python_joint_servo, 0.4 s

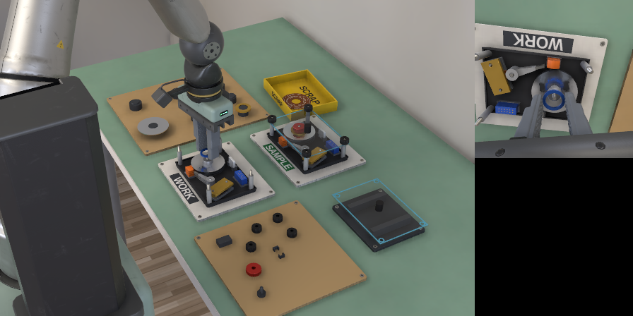R joints 39 32 -25 126 28 28 -8, 232 -352 858, -1 0 -100, 98 19 -1, 27. Torso joints 529. Base. Camera -770 94 1657, 71 -36 -60, -46 -89 -2
arm.servo_j([0.686, 0.552, -0.442, 2.207, 0.492, 0.480, -0.137])
arm.gripper.move(0.027)
torso.move(0.529)
base.move(0.000, 0.000, 0.000)

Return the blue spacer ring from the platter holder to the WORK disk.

arm.servo_j([0.696, 0.568, -0.427, 2.204, 0.504, 0.465, -0.143])
arm.gripper.move(0.023)
